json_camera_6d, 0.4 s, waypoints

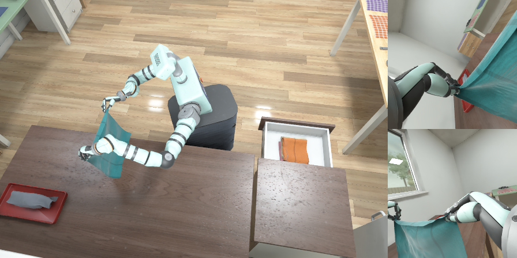R -502 -100 1517, -25 94 -22, -93 -30 -19, 0, tips 12 36 105, 21 41 105, 3 40 106. L -553 150 1364, -35 67 65, 93 30 19, 0, tips 12 -33 105, 19 -38 104, 5 -41 106. Base. Camera 2284, -4 -52 -85
{"right": {"position": [-0.502, -0.100, 1.517], "rotation": [0.247, -0.161, -0.955, -0.935, -0.299, -0.192], "gripper": 0.000, "thumb": [0.012, 0.036, 0.105], "index": [0.021, 0.041, 0.105], "middle": [0.003, 0.040, 0.106]}, "left": {"position": [-0.553, 0.150, 1.364], "rotation": [0.072, -0.675, 0.735, 0.934, 0.304, 0.188], "gripper": 0.000, "thumb": [0.012, -0.033, 0.105], "index": [0.019, -0.038, 0.104], "middle": [0.005, -0.041, 0.106]}, "base": [0.000, 0.000, 0.000]}

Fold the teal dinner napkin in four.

{"right": {"position": [-0.542, -0.088, 1.550], "rotation": [0.284, -0.147, -0.947, -0.921, -0.316, -0.227], "gripper": 0.000, "thumb": [0.015, 0.054, 0.099], "index": [0.017, 0.031, 0.101], "middle": [0.004, 0.033, 0.103]}, "left": {"position": [-0.593, 0.161, 1.396], "rotation": [0.062, -0.678, 0.732, 0.922, 0.320, 0.219], "gripper": 0.000, "thumb": [0.015, -0.051, 0.098], "index": [0.016, -0.030, 0.100], "middle": [0.004, -0.034, 0.102]}, "base": [0.000, 0.000, 0.000]}
